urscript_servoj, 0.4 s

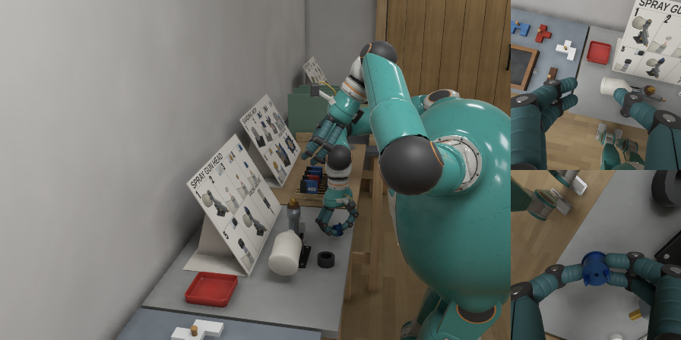R joints 85 27 -76 116 76 -91 61, 296 27 35, 0 0 -100, 71 70 0, 20, tips 0 -20 129, 12 17 131, -12 17 131. L joints 83 104 -13 139 -69 105 -11, 299 312 387, 55 15 -82, 27 -96 1, 43, tips 0 31 145, 12 -30 147, -12 -30 147. Torso joints 475. Base. Camera 51 1270 739, 34 -86 -37, -94 -35 -5
servoj([1.4802, 0.4635, -1.3226, 2.0307, 1.3328, -1.5817, 1.0711]) # right
rq_move(214) # right
set_thumb([0.000, -0.020, 0.129]) # right
set_index([0.012, 0.017, 0.131]) # right
set_middle([-0.012, 0.017, 0.131]) # right
servoj([1.4553, 1.8223, -0.2320, 2.4277, -1.1966, 1.8387, -0.1872]) # left
rq_move(167) # left
set_thumb([0.000, 0.031, 0.145]) # left
set_index([0.012, -0.030, 0.147]) # left
set_middle([-0.012, -0.030, 0.147]) # left
set_torso([0.475])
set_base([0.000, 0.000, 0.0000])

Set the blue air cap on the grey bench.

servoj([1.4468, 0.4604, -1.3714, 2.0078, 1.2818, -1.5414, 1.0752]) # right
rq_move(244) # right
set_thumb([0.000, -0.011, 0.124]) # right
set_index([0.012, 0.008, 0.126]) # right
set_middle([-0.012, 0.008, 0.126]) # right
servoj([1.4520, 1.8204, -0.2350, 2.4288, -1.1995, 1.8374, -0.1868]) # left
set_index([0.012, -0.030, 0.146]) # left
set_middle([-0.012, -0.030, 0.146]) # left
set_base([0.000, 0.000, 0.0001])
